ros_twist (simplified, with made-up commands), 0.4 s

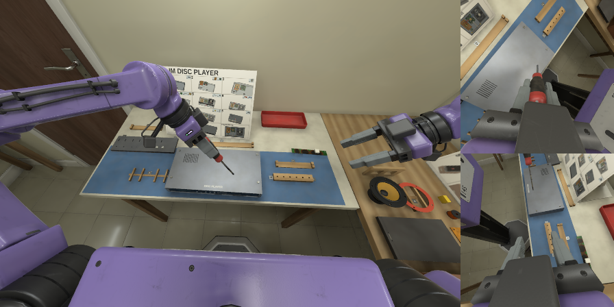R 364 -307 257, 2 70 -71, 100 -3 0, 55. L 381 71 235, -4 -45 -89, -87 -42 25, 30. Base. Head 2 55. Camera 121 2 590, 57 2 -82, 4 -100 0

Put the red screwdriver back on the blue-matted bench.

right_twist: {linear: {x: 0.022, y: 0.287, z: -0.016}, angular: {x: 0.00, y: 0.00, z: 0.00}}
right_gripper: {position: 0.055}
left_twist: {linear: {x: 0.004, y: -0.185, z: -0.025}, angular: {x: -0.41, y: 0.99, z: 1.32}}
left_gripper: {position: 0.021}
cmd_vel: {linear: {x: 0.000, y: 0.000}, angular: {z: 0.000}}
head: {pan: 0.00, tilt: 0.00}
